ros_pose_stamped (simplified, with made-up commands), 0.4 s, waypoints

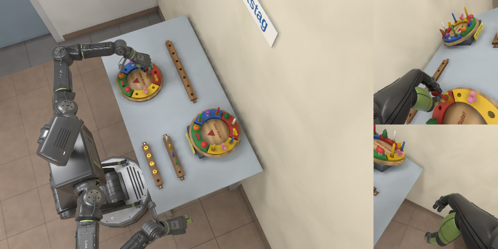R 351 -431 235, 5 -1 -100, 99 -15 5, 60, tips 15 9 125, 24 84 126, 6 84 125, -10 40 66, -21 39 60. L 480 417 190, 6 -2 -100, -88 48 -6, 3, tips 15 -38 124, 24 -54 125, 7 -57 125, -10 -43 56, -22 -42 51. Base. Camera 347 -509 1712, 14 33 -93, 93 -37 1
right_pose: {position: {x: 0.3506, y: -0.4306, z: 0.2346}, orientation: {x: 0.759, y: 0.650, z: 0.016, w: 0.020}}
right_gripper: {position: 0.0600}
right_thumb: {thumb_x: 0.0148, thumb_y: 0.0094, thumb_z: 0.1245}
right_index: {index_x: 0.0240, index_y: 0.0845, index_z: 0.1258}
right_middle: {middle_x: 0.0061, middle_y: 0.0842, middle_z: 0.1252}
right_ring: {ring_x: -0.0102, ring_y: 0.0398, ring_z: 0.0657}
right_little: {little_x: -0.0212, little_y: 0.0388, little_z: 0.0599}
left_pose: {position: {x: 0.4804, y: 0.4173, z: 0.1901}, orientation: {x: -0.511, y: 0.859, z: -0.022, w: 0.020}}
left_gripper: {position: 0.0025}
left_thumb: {thumb_x: 0.0150, thumb_y: -0.0380, thumb_z: 0.1241}
left_index: {index_x: 0.0241, index_y: -0.0542, index_z: 0.1250}
left_middle: {middle_x: 0.0066, middle_y: -0.0570, middle_z: 0.1248}
left_ring: {ring_x: -0.0101, ring_y: -0.0435, ring_z: 0.0557}
left_little: {little_x: -0.0220, little_y: -0.0419, little_z: 0.0508}
base: {forward: 0.0000, left: 0.0000, turn_left: 0.000}

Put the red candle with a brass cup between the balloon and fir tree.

right_pose: {position: {x: 0.3505, y: -0.4301, z: 0.2349}, orientation: {x: 0.759, y: 0.650, z: 0.016, w: 0.020}}
right_gripper: {position: 0.0604}
right_thumb: {thumb_x: 0.0149, thumb_y: 0.0094, thumb_z: 0.1245}
right_index: {index_x: 0.0240, index_y: 0.0846, index_z: 0.1258}
right_middle: {middle_x: 0.0060, middle_y: 0.0849, middle_z: 0.1253}
right_ring: {ring_x: -0.0102, ring_y: 0.0399, ring_z: 0.0650}
right_little: {little_x: -0.0209, little_y: 0.0387, little_z: 0.0599}
left_pose: {position: {x: 0.4831, y: 0.5487, z: 0.1714}, orientation: {x: -0.552, y: 0.834, z: -0.019, w: 0.023}}
left_gripper: {position: 0.0000}
left_thumb: {thumb_x: 0.0162, thumb_y: -0.0492, thumb_z: 0.1197}
left_index: {index_x: 0.0224, index_y: -0.0492, index_z: 0.1232}
left_middle: {middle_x: 0.0061, middle_y: -0.0500, middle_z: 0.1217}
left_ring: {ring_x: -0.0104, ring_y: -0.0429, ring_z: 0.0559}
left_little: {little_x: -0.0215, little_y: -0.0415, little_z: 0.0511}
